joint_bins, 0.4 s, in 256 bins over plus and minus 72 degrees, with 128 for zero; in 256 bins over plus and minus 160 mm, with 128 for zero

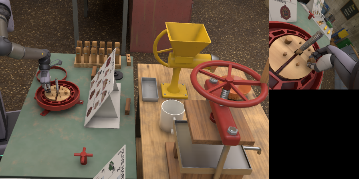R joints 74 89 66 127 -139 -92 156, 287 -388 88, 7 -4 -100, -23 -97 2, 11, tips 13 26 104, 20 50 105, 5 50 105, -8 36 47. Torso joints 828. Base. Camera 300 -1901 1225, 25 76 -60, 96 -27 6

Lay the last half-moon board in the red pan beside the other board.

128 127 127 127 128 129 128 0 128 128 128 128 128 128 128 128 128 128 128 128 128 128 128 128
